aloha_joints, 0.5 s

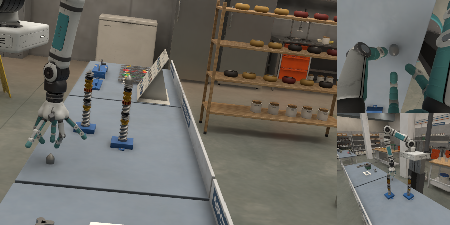R joints 24 54 137 0 -11 -164, 308 -109 82, 0 0 -100, -76 64 0, 50, tips 0 -33 146, 113 -37 129, 19 27 147, -19 27 147, -112 -37 129. Torso joints 893. Base. Camera 824 -1738 677, -7 97 -25, 99 10 13
[0.417, 0.935, 2.396, 0.005, -0.195, -2.864, 0.32, 0.000, -0.033, 0.146, 0.113, -0.037, 0.129, 0.019, 0.027, 0.147, -0.019, 0.027, 0.147, -0.112, -0.037, 0.129, 0.893, 0.000, 0.000, 0.000]

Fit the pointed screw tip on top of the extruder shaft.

[0.417, 1.062, 2.319, 0.006, -0.244, -2.864, 0.27, 0.000, -0.029, 0.145, 0.112, -0.036, 0.130, 0.017, 0.023, 0.145, -0.016, 0.022, 0.145, -0.111, -0.036, 0.131, 0.893, 0.000, 0.000, 0.000]
